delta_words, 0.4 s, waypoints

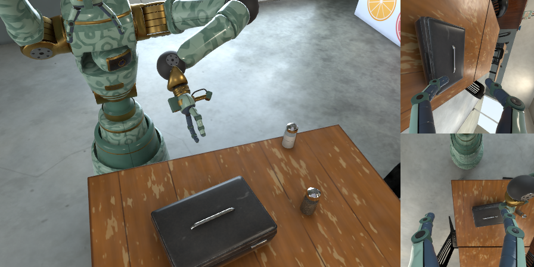R -203 329 587, 0 100 0, 95 0 32, 83, tips 0 -50 96, 0 49 97. L -4 532 509, 37 55 -75, 24 -84 -49, 48, tips 0 29 97, 0 -29 97. Camera 1509, 0 72 70, 100 0 0

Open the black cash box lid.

R right 1 down 87 near 3 tipaway 1 L down 89 near 2 open 1t500500499i500500500
